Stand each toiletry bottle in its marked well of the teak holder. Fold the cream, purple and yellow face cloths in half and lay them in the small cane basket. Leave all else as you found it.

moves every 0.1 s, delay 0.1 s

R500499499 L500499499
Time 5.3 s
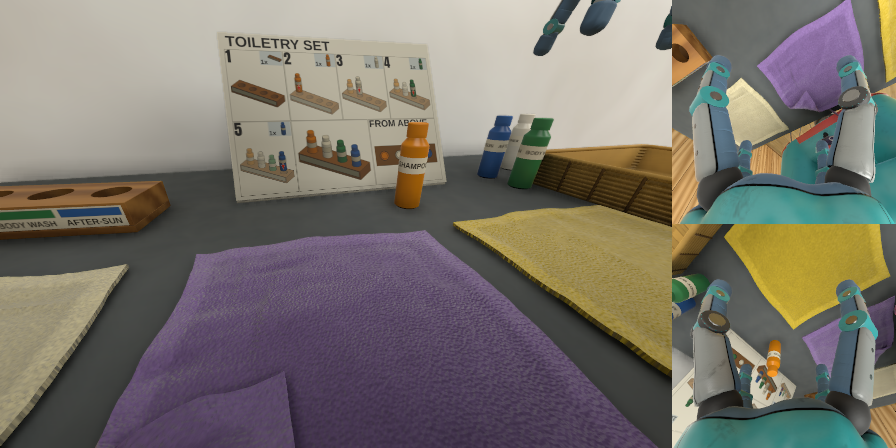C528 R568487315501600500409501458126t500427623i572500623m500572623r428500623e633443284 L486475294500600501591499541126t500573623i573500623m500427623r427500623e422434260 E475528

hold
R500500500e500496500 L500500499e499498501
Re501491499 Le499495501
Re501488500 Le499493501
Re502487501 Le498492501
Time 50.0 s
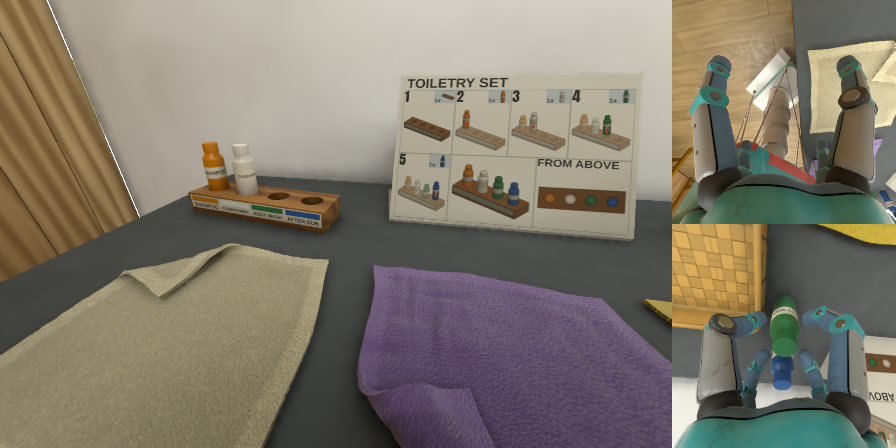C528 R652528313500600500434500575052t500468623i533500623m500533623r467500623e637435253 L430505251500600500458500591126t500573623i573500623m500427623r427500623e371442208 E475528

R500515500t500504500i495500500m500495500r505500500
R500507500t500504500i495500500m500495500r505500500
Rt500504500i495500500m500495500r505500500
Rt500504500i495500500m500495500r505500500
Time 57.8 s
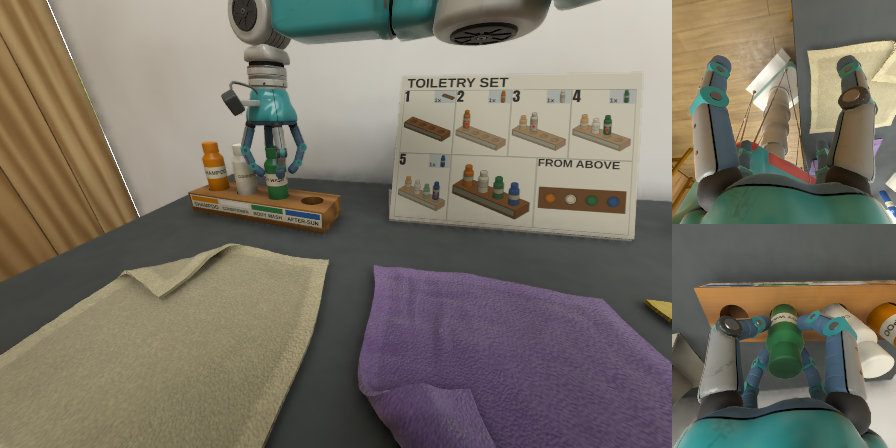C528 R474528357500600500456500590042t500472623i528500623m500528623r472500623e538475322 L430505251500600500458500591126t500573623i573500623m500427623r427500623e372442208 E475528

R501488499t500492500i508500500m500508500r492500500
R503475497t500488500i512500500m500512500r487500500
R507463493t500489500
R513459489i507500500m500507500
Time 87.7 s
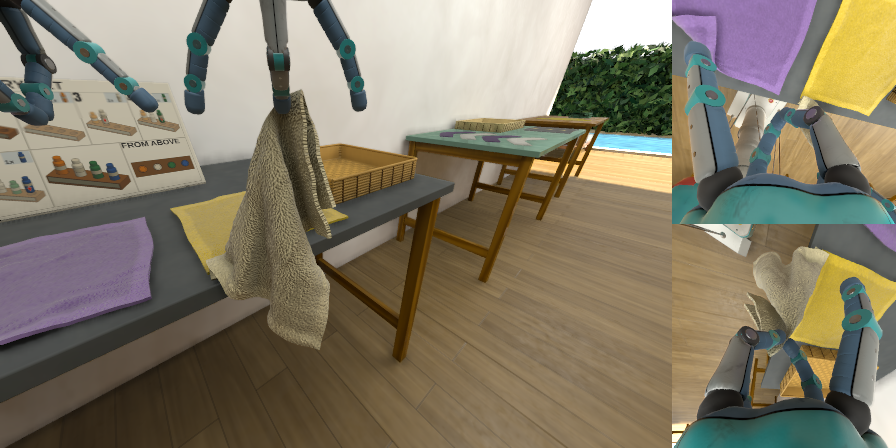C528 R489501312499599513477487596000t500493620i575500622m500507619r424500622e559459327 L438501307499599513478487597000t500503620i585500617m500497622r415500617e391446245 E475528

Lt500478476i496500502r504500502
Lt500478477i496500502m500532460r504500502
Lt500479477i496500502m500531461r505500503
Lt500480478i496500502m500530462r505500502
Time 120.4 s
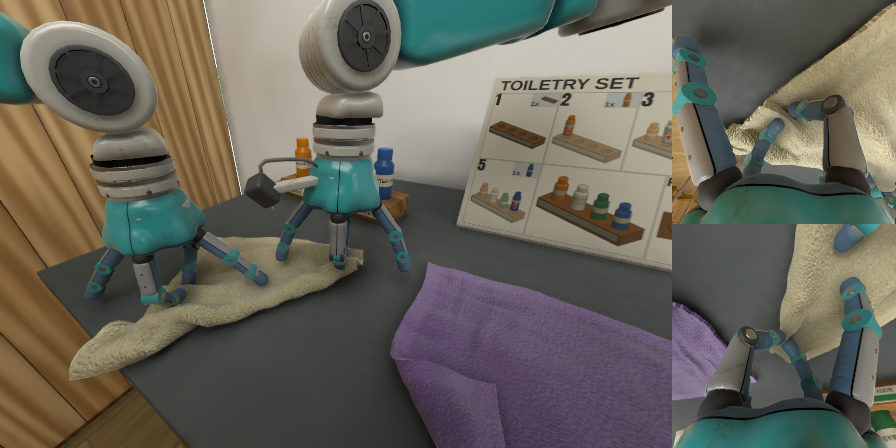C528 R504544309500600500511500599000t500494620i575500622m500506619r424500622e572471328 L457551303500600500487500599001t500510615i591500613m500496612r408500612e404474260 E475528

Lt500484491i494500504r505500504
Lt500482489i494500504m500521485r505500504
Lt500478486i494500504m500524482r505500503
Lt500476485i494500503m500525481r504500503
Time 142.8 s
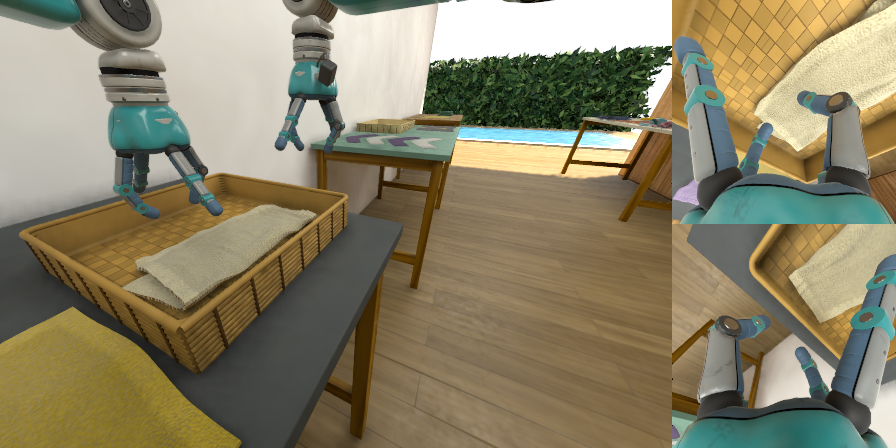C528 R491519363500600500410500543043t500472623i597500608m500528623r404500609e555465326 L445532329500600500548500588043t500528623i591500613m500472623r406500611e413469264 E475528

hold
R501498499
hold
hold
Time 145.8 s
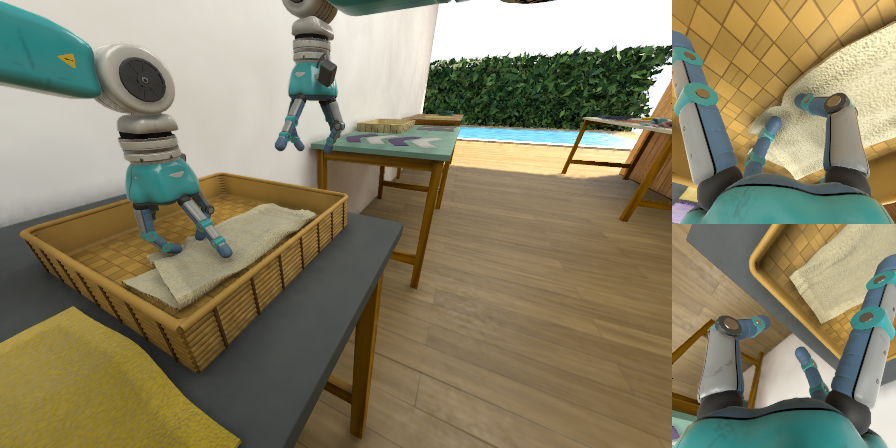C528 R491519364500600500410500543043t500472623i597500608m500528623r404500609e554465327 L444548328501600501547499588024t500524622i596500609m500487623r404500609e414478264 E475528

Lm500504500
Lm500505500
Lm500505500
hold
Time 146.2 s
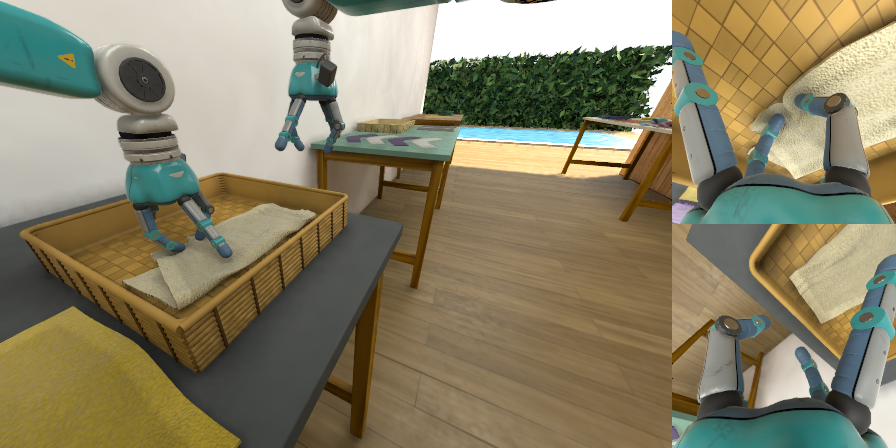C528 R491519364500600500410500543043t500472623i597500608m500528623r404500609e554465327 L444548328501600501547499588018t500524622i596500609m500493623r404500609e414478264 E475528

Lm500504501
Lm500505503
Lm500505502
Lt500496499m500511496
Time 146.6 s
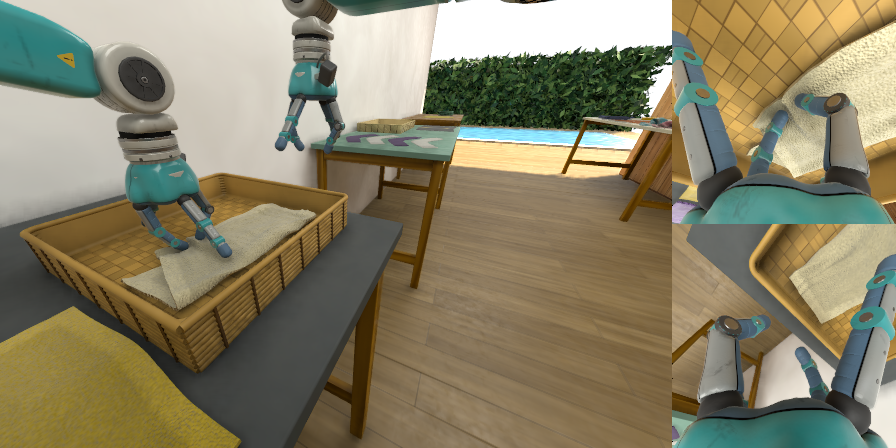C528 R491519364500600500410500543043t500472623i597500608m500528623r404500609e554465327 L444548328500600500547499588012t500525623i596500609m500500625r404500609e413478264 E475528

Lt500481492i498500502m500525479r504500503
Lt500471483i495500504m500534461r505500504
Lt500470481i493500506m500533457r505500504
Lt500472482m500533459r505500504
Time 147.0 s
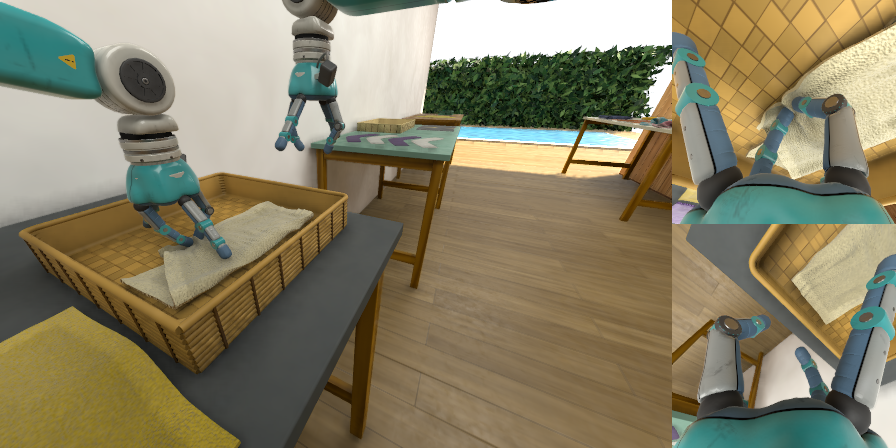C528 R491519364500600500410500543043t500472623i597500608m500528623r404500609e555465327 L444548328501600501547499588001t500520621i592500612m500506621r408500612e414478264 E475528

Li495500504r505500504
Li495500504r506500504
Lr506500504
Li497500502r506500504
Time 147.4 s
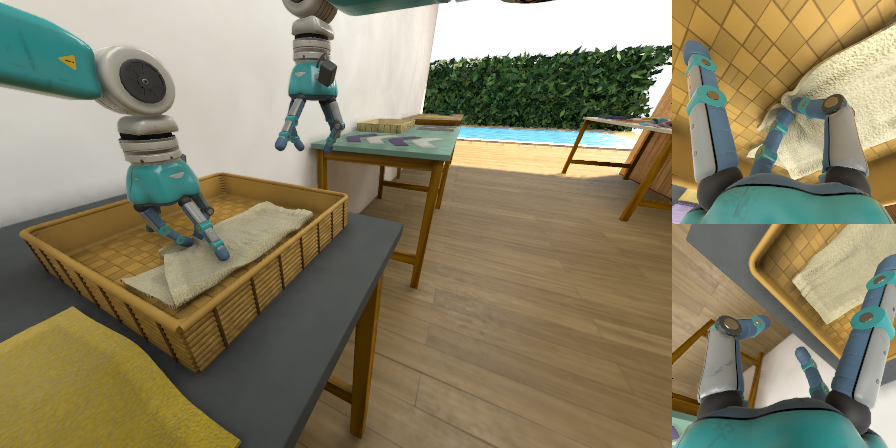C528 R491519364500600500410500543043t500472623i597500608m500528623r404500609e555465327 L444549328501600501547499588001t500520621i587500616m500506621r414500616e414478264 E475528

Lr506500503
Lr506500503
Li499500501r506500503
Li498500501r506500503
L499501497i499500501
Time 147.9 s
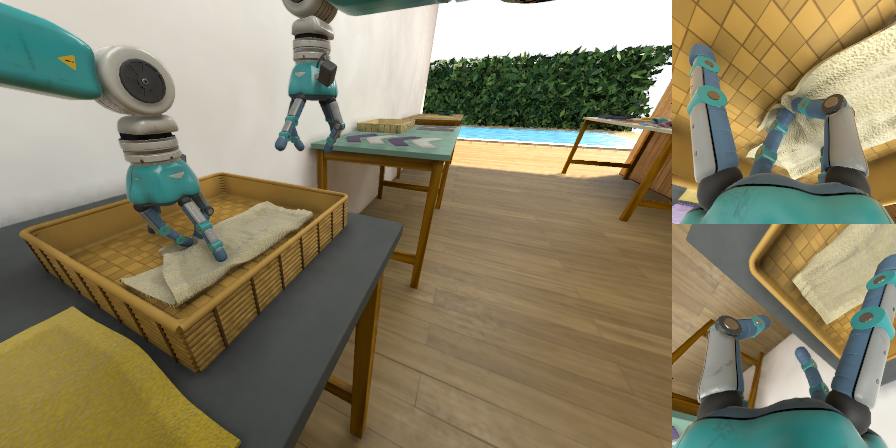C528 R491519364500600500410500543043t500472623i597500608m500528623r404500609e555465327 L444548328501600501547499588001t500520621i585500618m500506621r419500619e414478264 E475528

L500495497
L501488495i502500499r505500502
L503482492
L505480488r502500501
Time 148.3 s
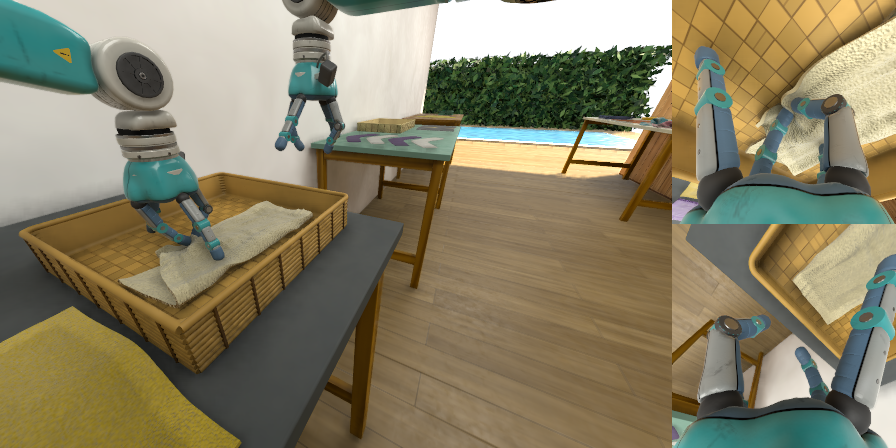C528 R491519364500600500410500543043t500472623i597500608m500528623r404500609e555465326 L445546327500600500547500588001t500520621i583500619m500506621r424500621e412475263 E475528

L508479484
L509479482
L508483481
L506490482
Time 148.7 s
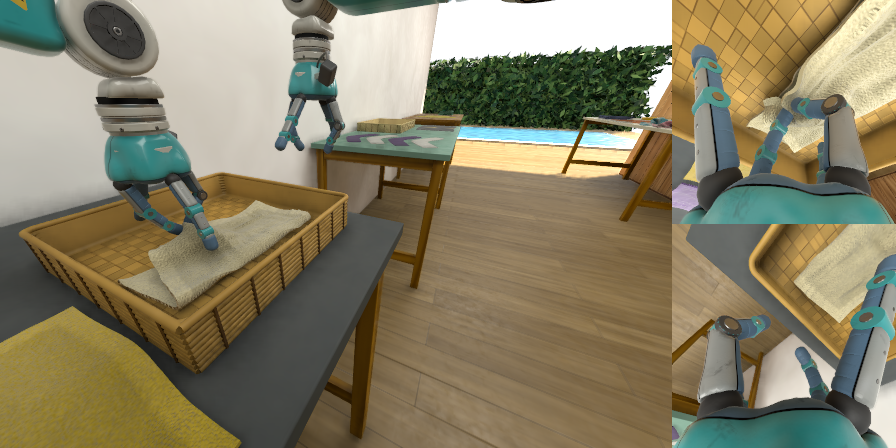C528 R491519364500600500410500543043t500472623i597500608m500528623r404500609e555465326 L447538321500600500547500588001t500520621i584500618m500506621r425500622e408471262 E475528

L501503487
L496514494
L494517499
L493515503
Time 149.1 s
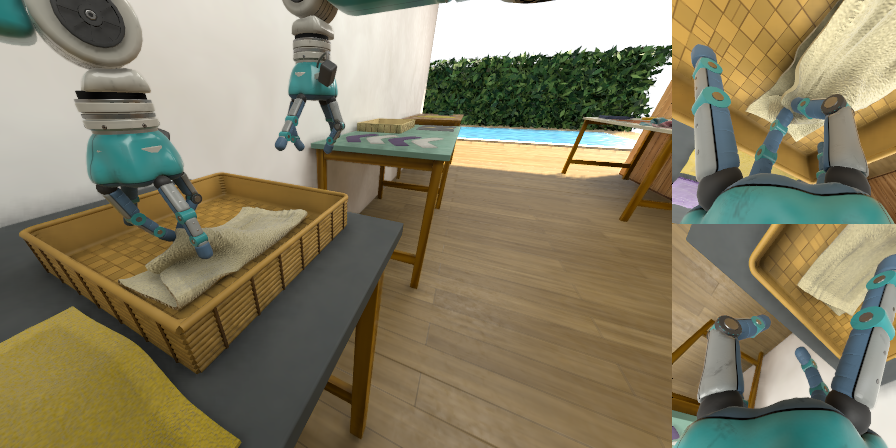C528 R491519364500600500410500543043t500472623i597500608m500528623r404500609e555465326 L448540316500600500547500588001t500520621i584500618m500506621r425500622e404471260 E475528

L494513504
L495511504
L497506502
hold
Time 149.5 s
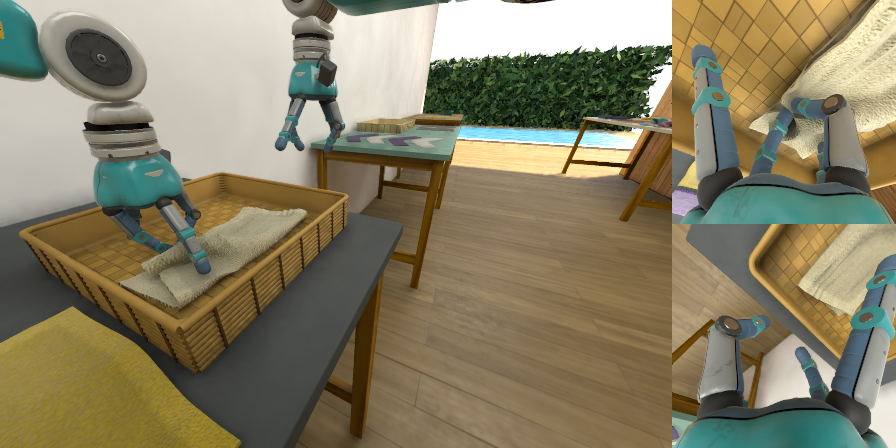C528 R491519364500600500410500543043t500472623i597500608m500528623r404500609e555465326 L445546318500600500547500588001t500520621i584500618m500506621r425500622e405475260 E475528

hold
hold
L500499500t500477486i502500499m500528467r497500499
L500500501t500489495i506500495m500507488r489500494
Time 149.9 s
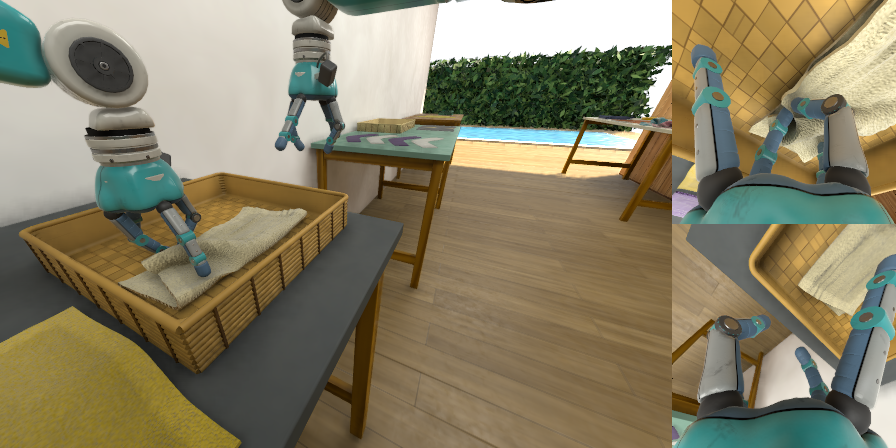C528 R491519364500600500410500543043t500472623i597500608m500528623r404500609e555465326 L445546318500600500547500588001t500520621i584500618m500506621r425500622e405475260 E475528

L500500501t500504502m500478501r487500493
Lt500510503i511500491m500468503r485500491
L500499500t500513504i511500491m500465502r487500491
L501500501t500508502m500478502
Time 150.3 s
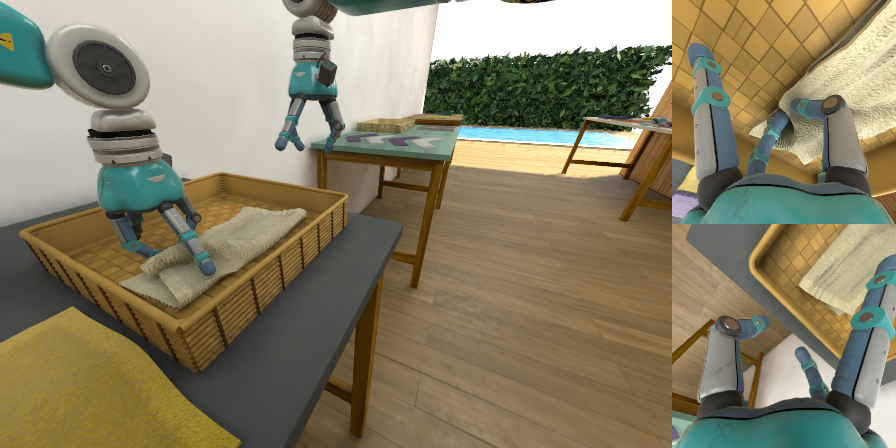C528 R491519364500600500410500543043t500472623i597500608m500528623r404500609e555465326 L445547318500600500547500588016t500521622i587500616m500491621r412500615e405475260 E475528

Lm500491501
Lt500502500i503500497m500499501
Li503500497
hold
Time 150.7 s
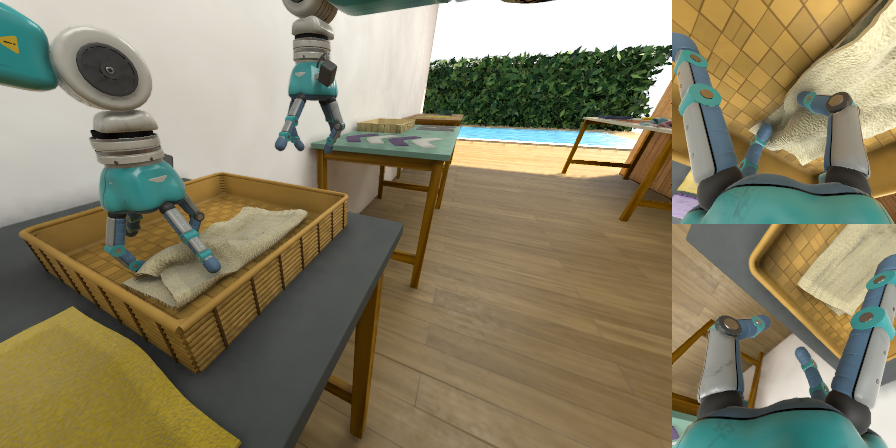C528 R491519364500600500410500543043t500472623i597500608m500528623r404500609e555465326 L445547319500600500547500588044t500528623i594500610m500471623r405500609e406475260 E475528

Li502500498
hold
hold
L500499500t500501501i502500498
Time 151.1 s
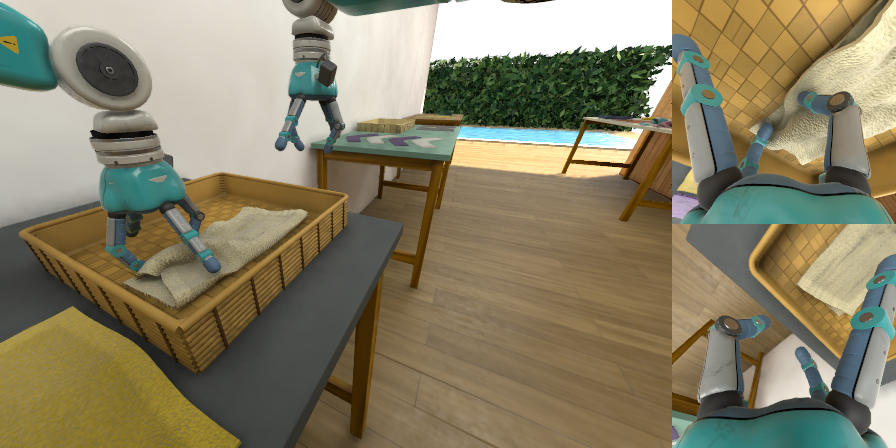C528 R491519364500600500410500543043t500472623i597500608m500528623r404500609e555465326 L445547319500600500547500588043t500529623i593500611m500472623r405500609e406475260 E475528

hold
Li502500498
Li502500498
Li504500496
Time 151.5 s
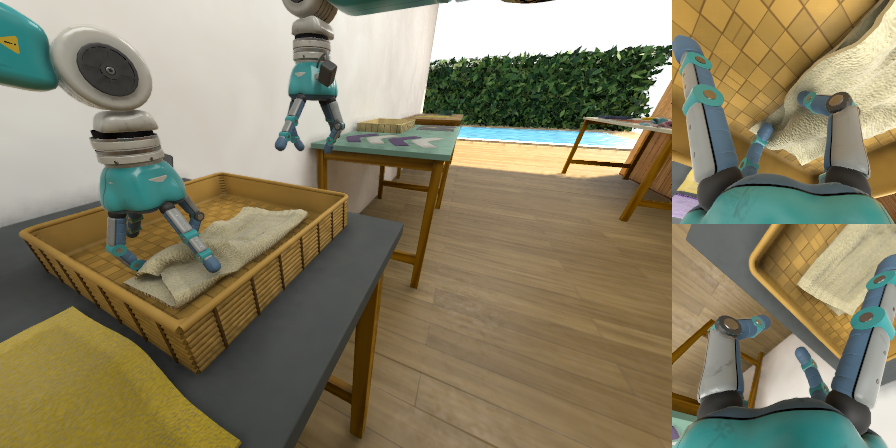C528 R491519364500600500410500543043t500472623i597500608m500528623r404500609e555465327 L445547319500600500547500588043t500528623i592500612m500472623r405500609e406475260 E475528

L499499500
L498497500
L498496500
L499495500
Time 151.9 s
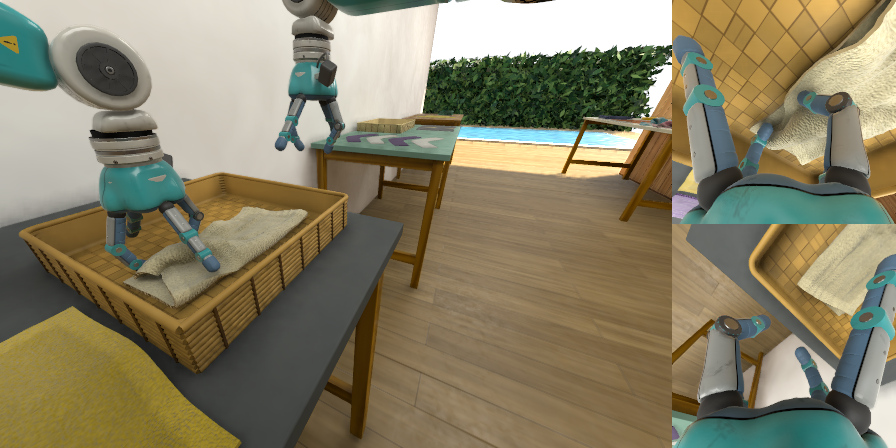C528 R491519364500600500410500543043t500472623i597500608m500528623r404500609e555465326 L444546319500600500547500588044t500529624i592500612m500472623r405500609e405475260 E475528

L499492501
L499488502t500500499
L500483502
L503479501t500499500
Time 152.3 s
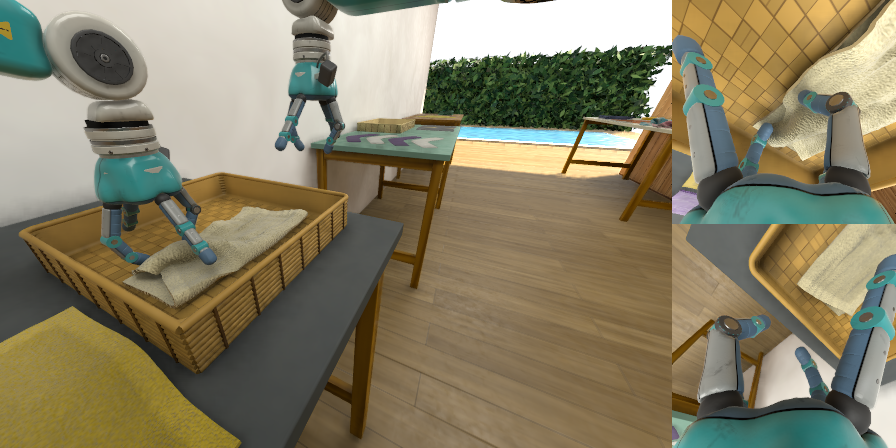C528 R491519364500600500410500543043t500472623i597500608m500528623r404500609e555465326 L444543320500600500547500588044t500529623i592500612m500472623r405500609e405473260 E475528

L506474500
L510468499
L511468499
L509474499
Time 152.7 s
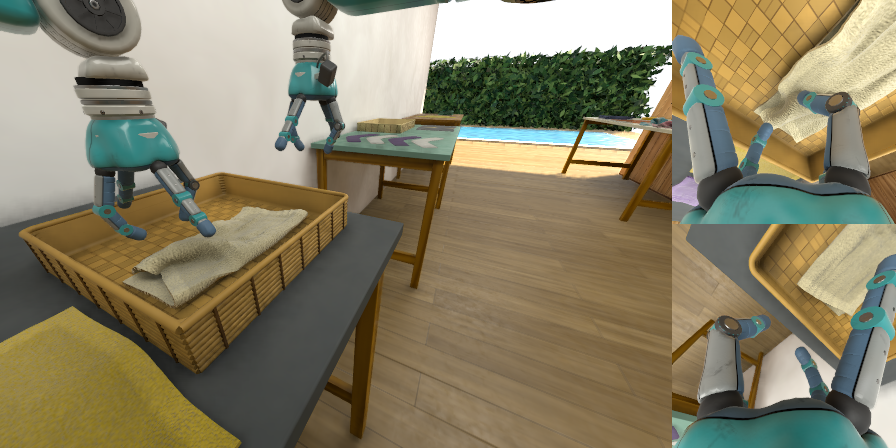C528 R491519364500600500410500543043t500472623i597500608m500528623r404500609e555465326 L447531320500600500547500588043t500528623i592500612m500472623r405500609e406466261 E475528

L505484499
L503492499
hold
L501498499
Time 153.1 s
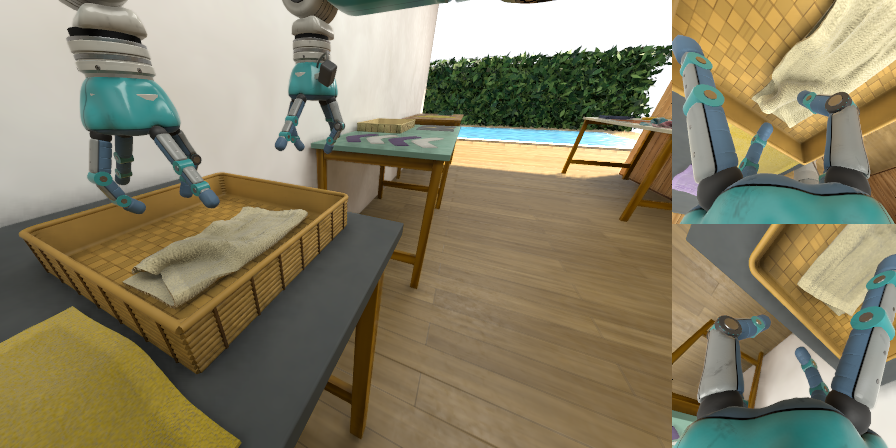C528 R491519364500600500410500543043t500472623i597500608m500528623r404500609e555465326 L449526320500600500547500588043t500528624i592500612m500472623r405500609e407464261 E475528

hold
hold
hold
L498500499502500503500
L496501499504500506500
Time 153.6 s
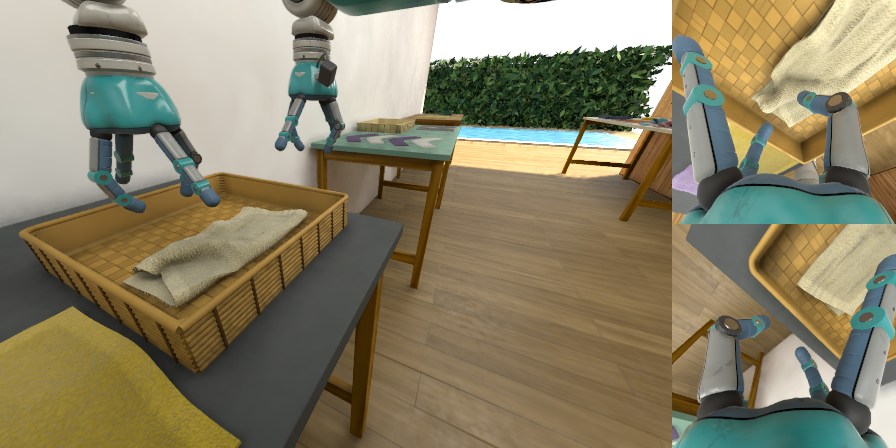C528 R491519364500600500410500543043t500472623i597500608m500528623r404500609e555465326 L448526320498600501547500588043t500528624i592500612m500472623r405500609e407464261 E475528

L496501500504500509500
L495502500505500510500
L495502500505500510500
L494502500505500510500
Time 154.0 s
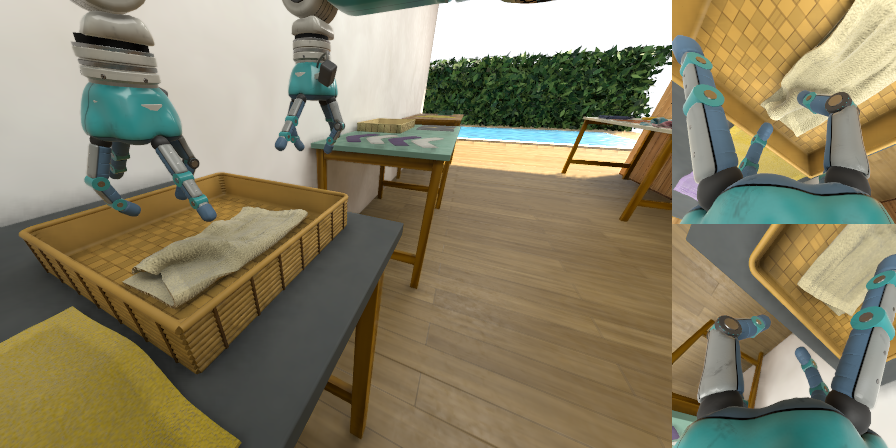C528 R491519364500600500410500543043t500472623i597500608m500528623r404500609e555465326 L446527320486599507547500588043t500528624i592500612m500472623r405500609e408462261 E475528

L495503500505500510500
L495503500505500510500
L495502501506500510500
L495502500506500510500
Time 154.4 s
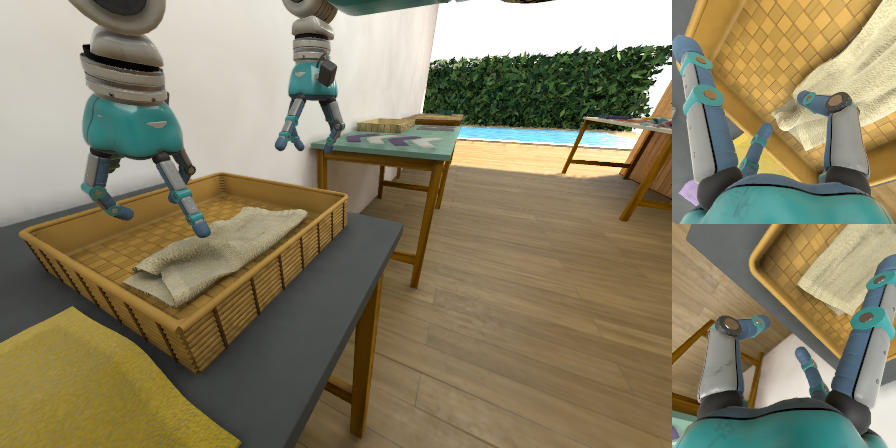C528 R491519364500600500410500543043t500472623i597500608m500528623r404500609e555465326 L443529321472595514547501588043t500528624i592500612m500472623r405500609e410460262 E475528

L496503500505500510500
L496504500505500510500
L496505500504500508500
L497506499502500506500
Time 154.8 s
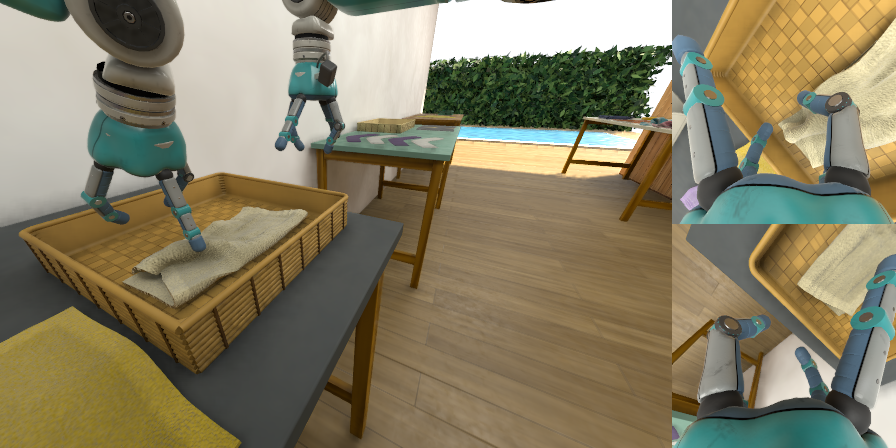C528 R491519364500600500410500543043t500472623i597500608m500528623r404500609e555465326 L441531322457588522546500589043t500528624i592500612m500472623r405500609e413460263 E475528

L498509499501500503500
L499511499
L500512499
L500511500
